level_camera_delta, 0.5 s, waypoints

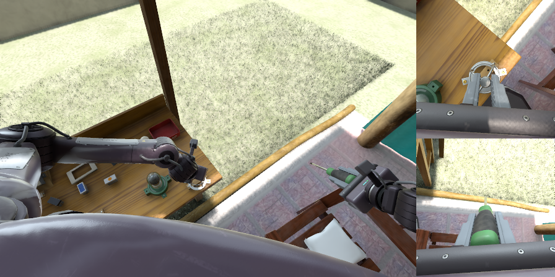R 378 530 211, -6 77 64, 68 -44 59, 29. L -50 714 303, 12 93 35, 94 1 -33, 16. Base. Head 11 57. Camera 842, 0 84 54, 100 0 0

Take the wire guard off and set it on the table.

R500500500500500500471 L500501500500500500518 B500500500
